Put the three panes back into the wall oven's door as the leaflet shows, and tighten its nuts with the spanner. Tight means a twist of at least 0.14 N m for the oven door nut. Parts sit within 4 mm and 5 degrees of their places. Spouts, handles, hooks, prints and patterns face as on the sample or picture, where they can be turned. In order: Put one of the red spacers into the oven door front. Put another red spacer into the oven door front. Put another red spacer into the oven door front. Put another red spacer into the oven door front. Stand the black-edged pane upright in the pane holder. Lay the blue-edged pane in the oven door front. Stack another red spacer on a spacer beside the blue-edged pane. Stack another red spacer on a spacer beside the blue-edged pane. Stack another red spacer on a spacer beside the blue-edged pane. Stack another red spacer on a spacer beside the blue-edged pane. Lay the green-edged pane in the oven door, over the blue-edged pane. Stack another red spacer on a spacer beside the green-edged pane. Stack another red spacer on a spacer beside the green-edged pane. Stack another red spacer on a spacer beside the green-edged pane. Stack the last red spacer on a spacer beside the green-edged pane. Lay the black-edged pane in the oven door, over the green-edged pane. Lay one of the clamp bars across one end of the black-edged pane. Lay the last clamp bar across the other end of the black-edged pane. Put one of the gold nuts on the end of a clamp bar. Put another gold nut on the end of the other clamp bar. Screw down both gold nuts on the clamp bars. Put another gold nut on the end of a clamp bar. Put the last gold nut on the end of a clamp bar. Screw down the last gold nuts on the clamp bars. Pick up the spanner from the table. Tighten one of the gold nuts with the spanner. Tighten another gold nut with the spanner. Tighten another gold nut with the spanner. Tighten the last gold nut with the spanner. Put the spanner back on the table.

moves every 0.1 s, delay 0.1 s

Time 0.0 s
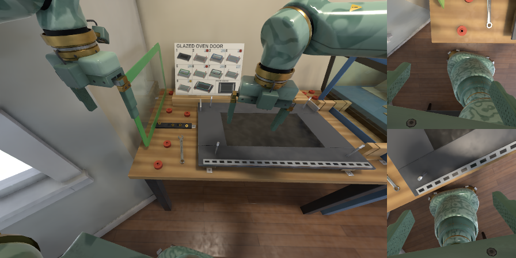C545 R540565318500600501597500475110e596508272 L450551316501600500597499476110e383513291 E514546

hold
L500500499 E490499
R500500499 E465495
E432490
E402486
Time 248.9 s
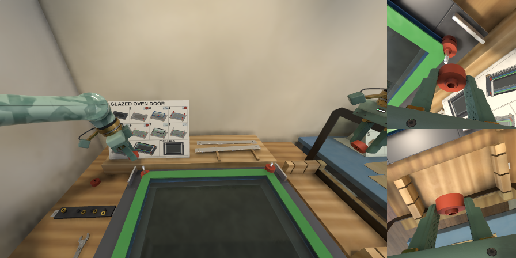C530 R626561327500600501508499600036e627530258 L440587350526596514454499589036e390518282 E500530

B500492506
hold
hold
hold
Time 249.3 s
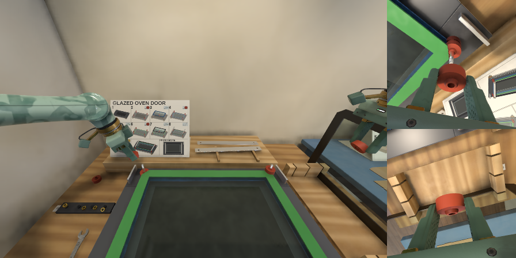C530 R627561327500600501508499600036e627530258 L440587350526596514454500589036e390518282 E500530

L501499499
hold
hold
L499504499
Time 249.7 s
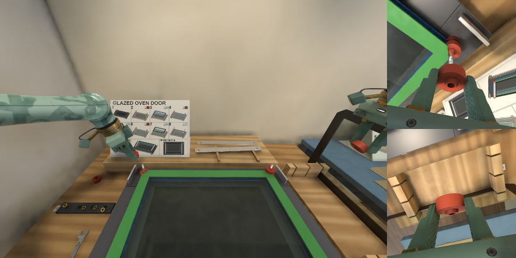C530 R627561327500600501508499600036e627530258 L440587350526596514454500589036e390518282 E500530

L500509499
L500510499
L499508498
L499505498
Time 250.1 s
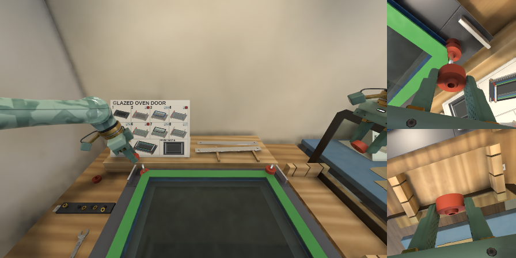C530 R627561327500600501508499600036e628530258 L440590350526596514454500589036e390519283 E500530

hold
hold
hold
L505503502
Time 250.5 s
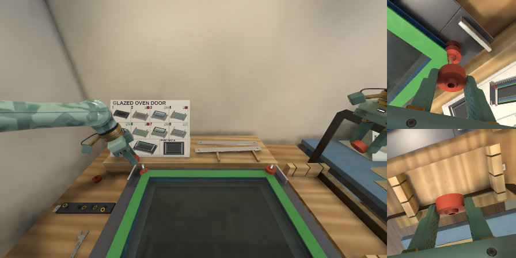C530 R627561327500600501508499600036e627530258 L440592350526596514454500589036e389520283 E500530

L510508505
L512511506
L511512505
L507511503
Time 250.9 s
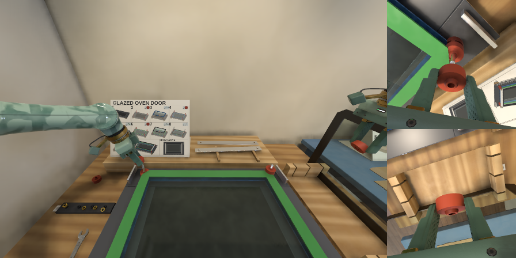C530 R627561327500600501508499600036e627530258 L444596352526596514454500589036e392521286 E500530

L503511501
L500511500
L500513499
L500516499
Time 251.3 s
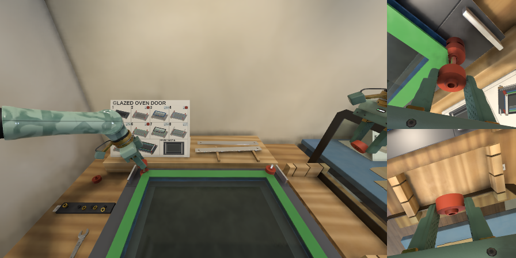C530 R627561327500600501508499600036e628530258 L446601353526596514454500589036e394524288 E500530

L500518500
L500516500
L500510499500499500514
L500504499
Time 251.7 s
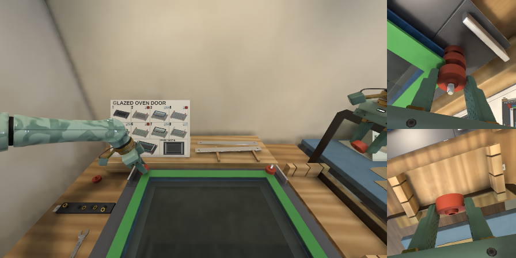C530 R627561327500600501508499600036e628530258 L446609353526596514454500589036e395528289 E500530

L500501500501500500500
hold
hold
hold
L500491499
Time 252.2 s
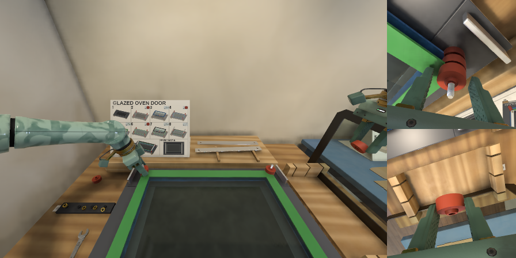C530 R627561327500600501508499600036e628530258 L446609353526596515454499589050e395528290 E500530

L499481499
L495471500
L488469501499499500500
L472485503499498500500
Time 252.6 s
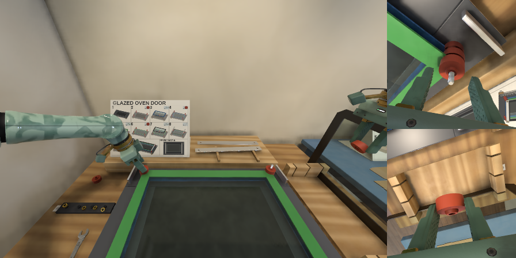C530 R627561327500600501508499600036e627530258 L445602353526595515453499588050e393525288 E500530

L457505505500496500500e483506488
L450516505500495500500e483512489
L449516505500496500500e482520490
L450516505500496500500e483522489
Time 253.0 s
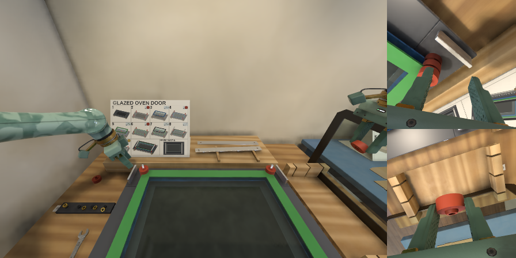C530 R627561327500600501508499600036e628530258 L428601355525596515449500586050e387527283 E500530

L450516505500495500500
L450515506501496500500
L449515506501496501500e492522496
L449515506500495501500e496521499
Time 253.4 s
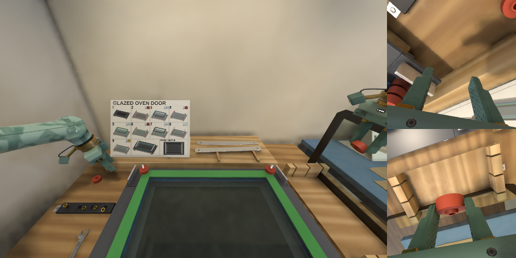C530 R627561327500600501508499600036e628530258 L406609358525595517444500583050e381536280 E500530

L452517505500495500500e501517503
L459520505501496500500e504519505
L468523504501497501500e506523507
L482522502
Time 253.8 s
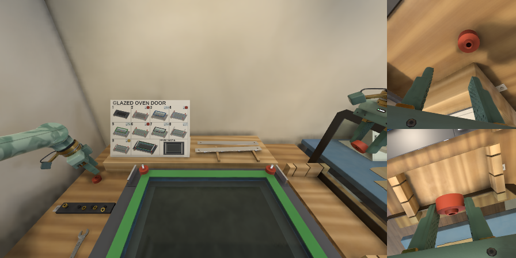C530 R627561327500600501508499600036e628530258 L384617360524595519438500578050e381545280 E500530

L494517501
L499509500
hold
hold
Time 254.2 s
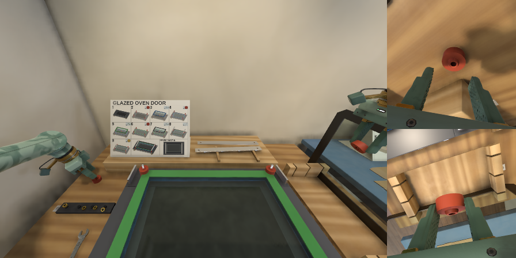C530 R627561327500600501508499600036e628530258 L379624360523596519437499578050e383551282 E500530

hold
hold
L500506500
L500514501
L500517501
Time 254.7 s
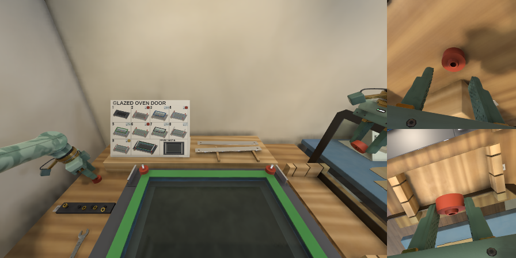C530 R627561327500600501508499600036e627530258 L379625360522596519437499578050e383552283 E500530

L499517500
L500515500
L500512500
L500507500
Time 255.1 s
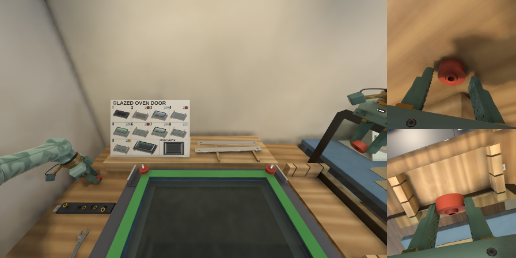C530 R627561327500600501508499600036e628530258 L379633361522596519437499578050e386557284 E500530

hold
L499500499
L499500499500500500495
hold
